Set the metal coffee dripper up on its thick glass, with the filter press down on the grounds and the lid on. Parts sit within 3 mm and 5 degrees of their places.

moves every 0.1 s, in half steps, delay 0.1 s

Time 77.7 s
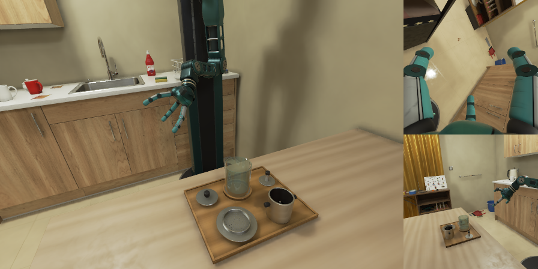C527 R454570424427557461435461566148t500416653i573542653m427542653e516535516

hold
R506496492500502496500t500506500i495497500m505497500
R516492479501506489500t500512500i490494500m510494500
R526486459502512483500t500511500i490494500m510494500
R538482443504518475500t500509500i491495500m509495500
R547480432505520469500t500506500i491495500m509495500
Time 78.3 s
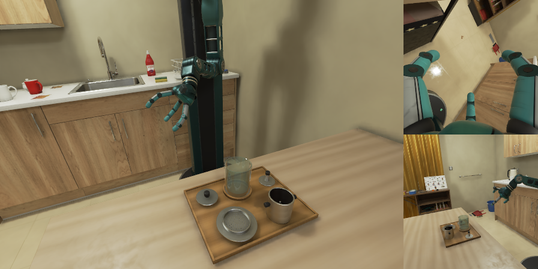C527 R457568419430563466436466569128t500428653i562536653m437536653e513536512

R550478429506522467500t500505500i491495500m509495500
R551478427504522466500t500505500i491495500m509495500
R551478427504522466500t500507500i491495500m509495500
R551480427504522466500t500508500i491495500m510495500
R551480427504522466500t500508500i490494500m510494500
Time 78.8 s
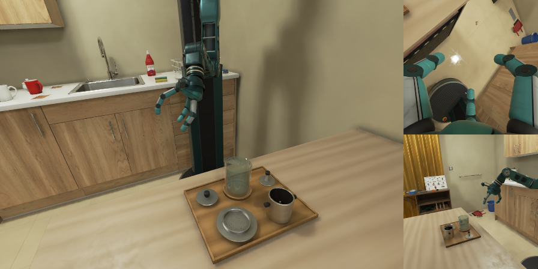C527 R471563401446582481443481580102t500437653i549529653m450529653e506535489

R551482427504522466500t500508500i490494500m510494500
R549484426504522466500t500508500i491495500m509495500
R549486426504522466500t500508500i496497500m504497500
R551488427504520466500t500509500i497498500m503498500
R550492429504520466500t500500499i498499499m502499499
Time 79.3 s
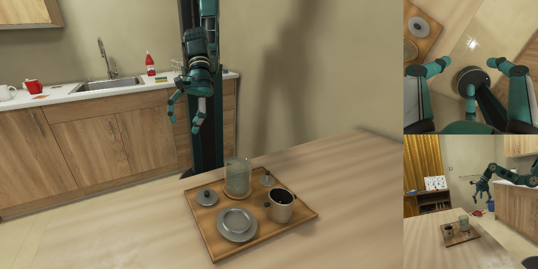C527 R484560383470595494456492590075t500450653i538522653m462522653e503527465

R551496427502522465500t500507499i488493497m512493497
R546504434502520470500t500503500i499500500m501500500
R539514442500518473500t500505500
R526520459501514480500t500503500
R513520480500508487500
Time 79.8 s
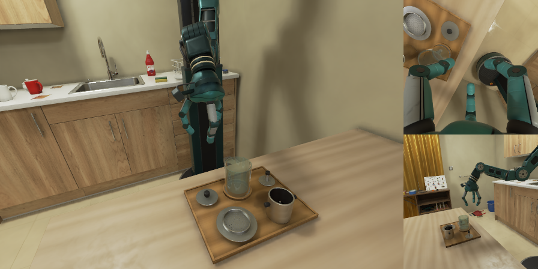C527 R497561366496600500471499596066t500456652i535520652m465520652e502516448

R504516493
hold
R500502500
hold
hold
hold
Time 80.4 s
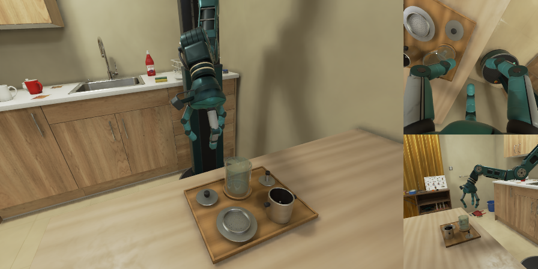C527 R498564365500600500473500596067t500458652i536521653m464521653e502514446

B504500500
B516500500
B531500500
B545500500
B555500499
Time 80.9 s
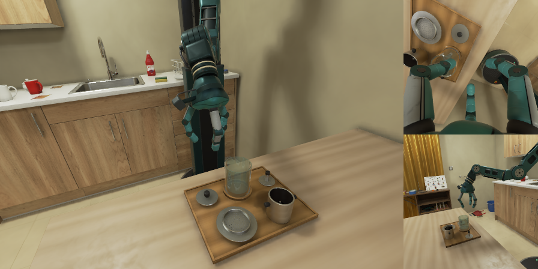C527 R500563358500600499473501596067t500458652i536521653m464521653e504514441

B561500499
B562500499
B556500500
B547500500
B534500500
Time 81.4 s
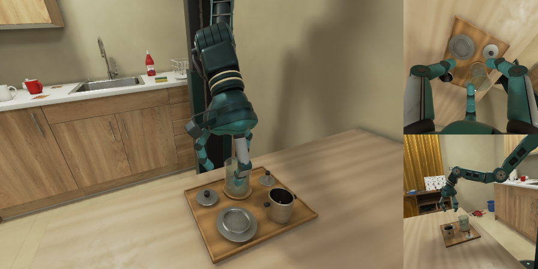C527 R509564328500600500473500596067t500458652i536521653m464521653e512514413

B519500499
hold
hold
hold
hold
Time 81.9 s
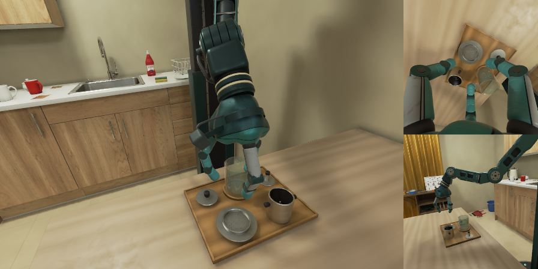C527 R510563322500600500474500596067t500458652i536521653m464521653e515514404

hold
R502506496
R502520501
R502536505
R502560505
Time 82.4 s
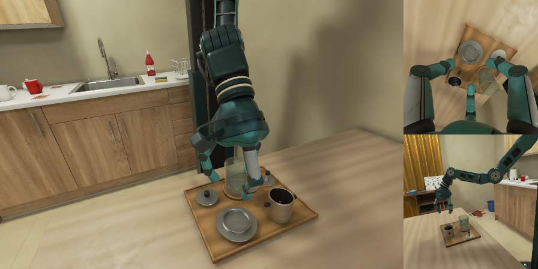C527 R511566322500600500474500596067t500458652i536521653m464521653e515514404

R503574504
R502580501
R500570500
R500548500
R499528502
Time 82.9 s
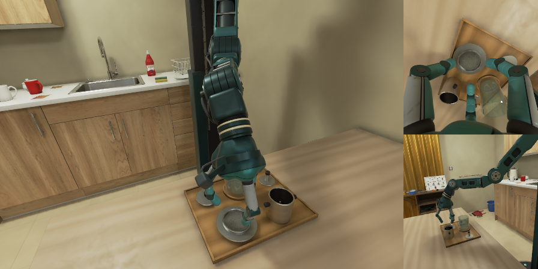C527 R511585323500600501473499596067t500458652i536521653m464521653e515514404

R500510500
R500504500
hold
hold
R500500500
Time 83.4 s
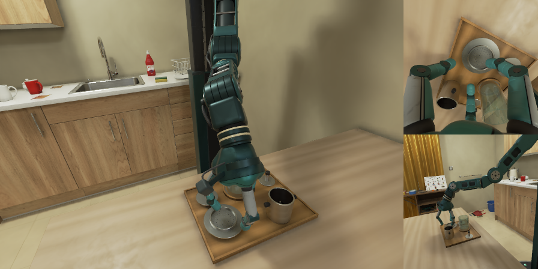C527 R511586323500600500473500596067t500458652i536521653m464521653e515514403

hold
hold
R482500504500504500500
R465502507500508500500
R463504506500508500500
R475504505500506500500
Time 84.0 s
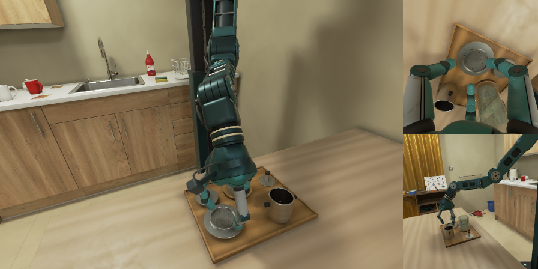C527 R506587324500600500477500597067t500458652i536521653m464521653e513514404

R487502502
R495500502
hold
hold
hold
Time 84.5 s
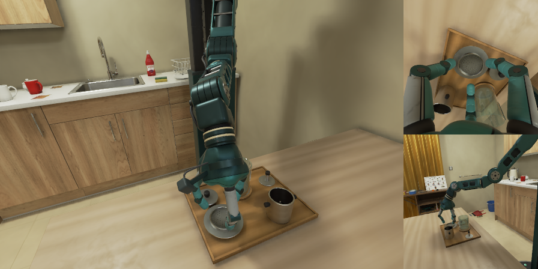C527 R504587324500600500479500598067t500458652i536521653m464521653e512514404

R500512500
R500524500
R500530500
R500526500
R500520500
R499514502
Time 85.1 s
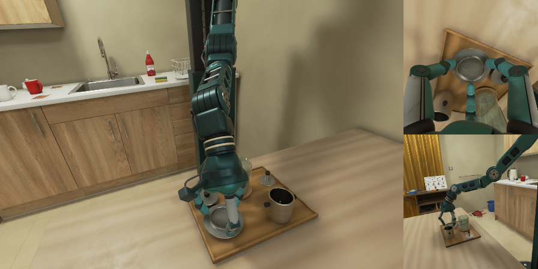C527 R504592324500600500479500598067t500458652i536521653m464521653e512512402

R500506500
hold
hold
Rt500502500i497498500m502499500
Rt500505500i495497500m504497500
hold
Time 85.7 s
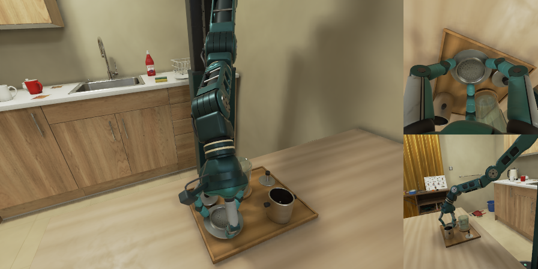C527 R504593324500600500479500598067t500459652i536521653m464521652e511511401

Rt500505500i495497500m504497500
Rt500499500i495497500m501500500
Rt500502499i497498499m503498499
Rt500505499i493496498m507496498
Ri494496498
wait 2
R502488501500498500500
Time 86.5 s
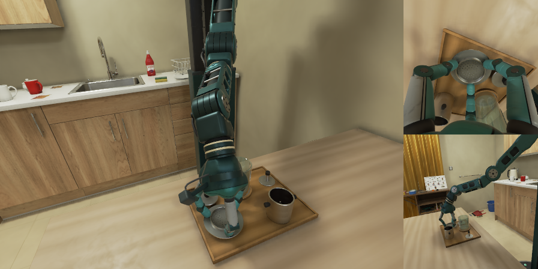C527 R504593324500600500479500598059t500463652i532518652m467519652e511511401

R502468501500494500500
R501440503500486500500
R503420508501476498500
R509406518501468498500
R514402530500464500500
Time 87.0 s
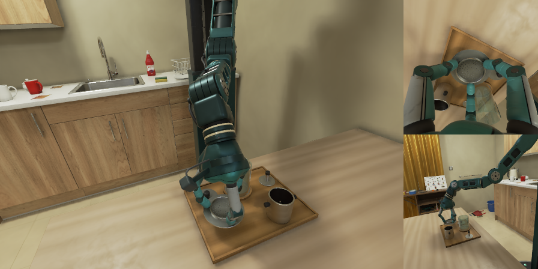C527 R504581325500600500467500594059t500463652i532518652m467519652e511516407

R523408550502462501500
R531424566502460501500
R539456581503460499500
R543486587503464499500
R536516573503470499500
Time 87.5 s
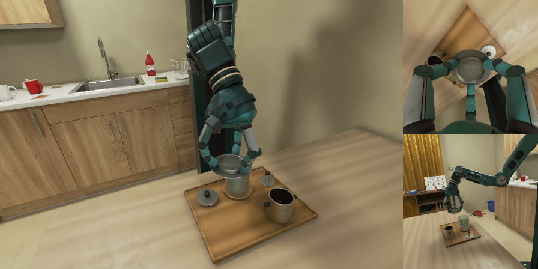C527 R512562340499600499437500578059t500463652i532518652m467519652e514524418

R525534551503476499500
R514536525503486499500
R504528509
R500514500
R500508500501500498500
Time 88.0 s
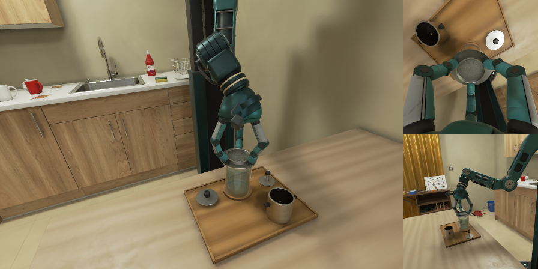C527 R516569349499600500427500568059t500463652i532518652m467519652e515528424

hold
hold
hold
R499506502498500499500
R499514502496500498500
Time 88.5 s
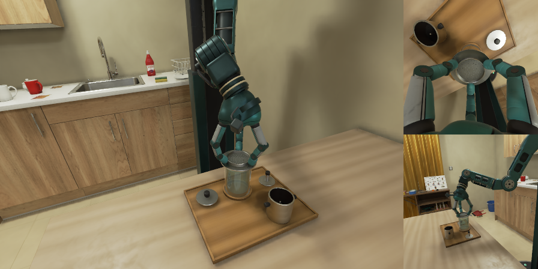C527 R516570349500600500427500568059t500463652i532518652m467519652e515528424

R499518502
R499514502
R500508500t500505499m506495499
Rm506495499
Rm506495499
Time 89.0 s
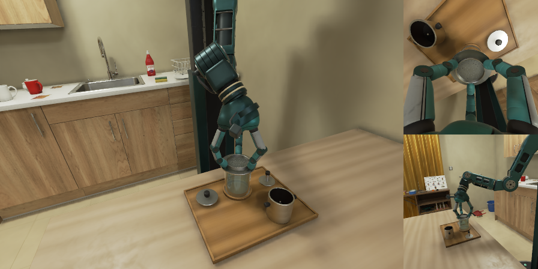C527 R516573350501600499427501568058t500463652i532518652m467519652e515528426

Rm505495499
Rt500504499i496497499m504496499
Rt500501500i499499500m501499500
Rt500499500i501500500m499500500
Rt500499500i501501500m499501500
Rt500498500i502501500m498501500
Rt500498500i502501500m498501500
Rt500498500i502501500m498501500
Ri502501500m498501500
Ri502501500
Rm498501500
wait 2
R500484500498500504500t500494500i507504501m493504501
R503468499496498507500t500493500i509505501m491505501
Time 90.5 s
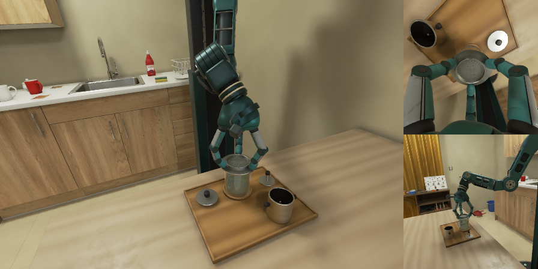C527 R516572350500600499427501568069t500458653i536521652m462522652e516528426

R512462490493496519500i506504500m495503500
R521470482490494528500i502501500m500500499
R530478473486492536500m502499500
R534488466485492537500
R536496465483492536500
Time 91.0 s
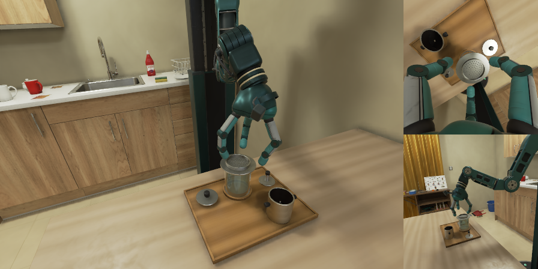C527 R520565345480597490425491565080t500453653i542524653m458524652e520528425

R536500465483492536500
R535506467486492536500i499500500
R535508464485492537500
R534514466485492537500
R535518467483492536500
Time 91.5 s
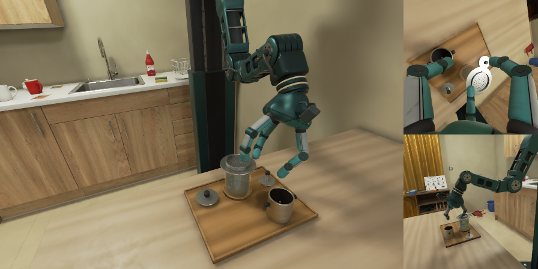C527 R528566336451584476426475562079t500452653i542524653m458524653e529527424

R532522469484492535500
R529526470484492535500
R524528476485494533500
R518528482488494528500
R511526492493496517500
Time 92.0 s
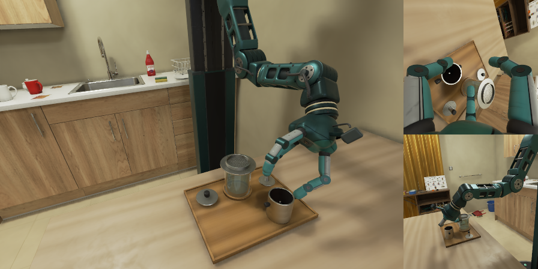C527 R535572328429559462433460562079t500452653i542524653m458524653e539525421

R506522497
R500514500
hold
hold
R500502500
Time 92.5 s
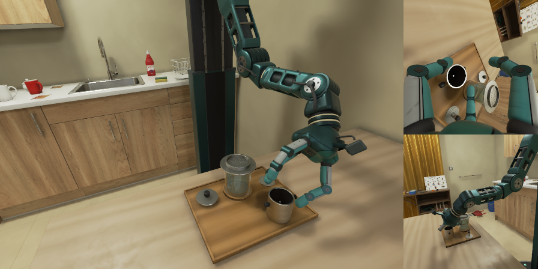C527 R535575327428557461434459562079t500452653i542524653m458524653e540524420

hold
hold
R500512500
R500526500
R500534500
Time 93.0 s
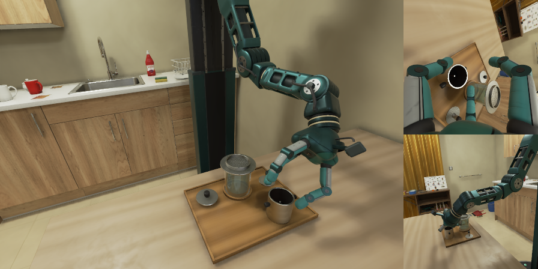C527 R535578327428557461434458562079t500452653i542524653m458524653e540524420

R500534500
R500526500
R500516500
R500506500
hold
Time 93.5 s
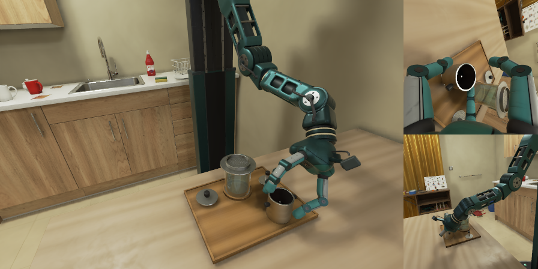C527 R535583327428557461434458562079t500452653i542524653m458524653e541523418

hold
Rt500506500i495497500m505497500
Rt500511500i490494500m510494500
Rt500512500i489494500m511494500
Rt500503499i497498499m503498499
R500500500t500504499i495497498m506497498
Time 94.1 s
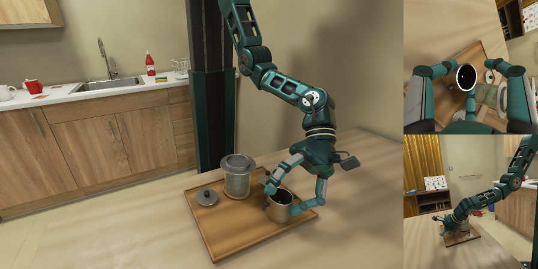C527 R535583327428557461434459562061t500461653i533519653m465520653e541523418

Rt500505498i494497498m508495497
hold
Rt500508498i495497499m509495498
hold
hold
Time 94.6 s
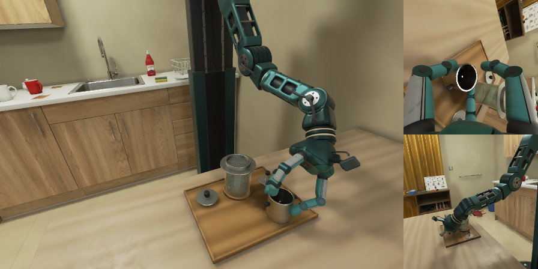C527 R535584327428557461434459562055t500462652i526515651m466519652e541523418

R500484500500496500500
R499466502500492500500
R495450504500484500500
R492442507500474500500
R487436511499466502500
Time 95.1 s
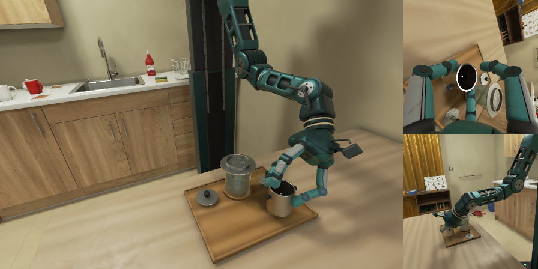C527 R535576327431557455429459556054t500462652i525515651m466519652e538525422

R485436517499464502500
R479438523500464500500
R473440526500464500500
R468446531499462502500
R464452535499462502500
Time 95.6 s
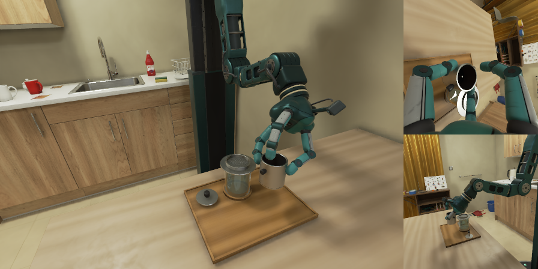C527 R530559333452557434413459528054t500462652i525515650m466519652e528533439

R458460541500464500500
R455466544500464500500
R454476546500464500500
R454488546499466502500
R459506540499470502500
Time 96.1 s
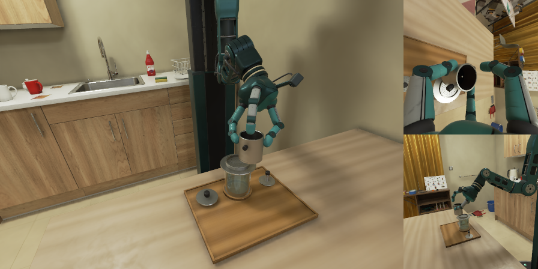C527 R520552344476557421409459499054t500462652i525515650m466519652e522536451

R469520529500476500500
R484524514502486501500
R495522504
R500514500
hold
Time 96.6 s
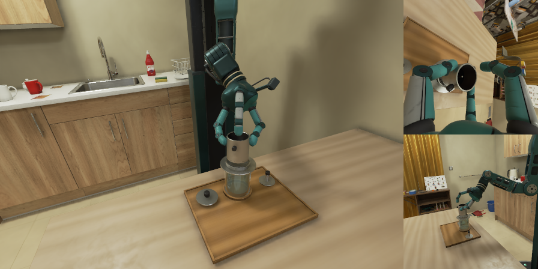C527 R516556348485557419410459488054t500462652i525515650m466519652e521536454

hold
hold
R500512500
R502522501
R502524501
